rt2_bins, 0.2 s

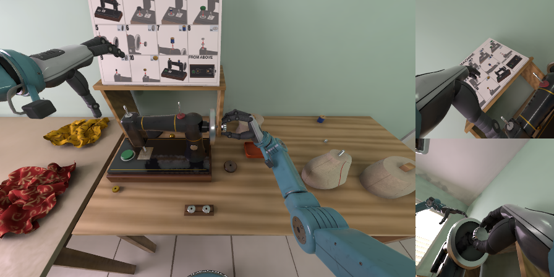R 566 -61 205, 0 100 -1, 26 1 97, 30, tips 16 24 124, 24 69 125, 6 68 125. L 534 236 367, 56 -18 -81, -77 26 -58, 96, tips 15 32 111, 21 -124 111, 4 -125 112. Base. Head 0 46. Camera 184 0 539, 70 0 -72, 0 -100 0

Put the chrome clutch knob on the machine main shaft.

0 128 131 129 128 128 128 215 128 128 128 128 128 128 128 128 128 128 128 128 128 128 128 0 128 128 128 128 128 128 128 128 128 128 128 128 128 128
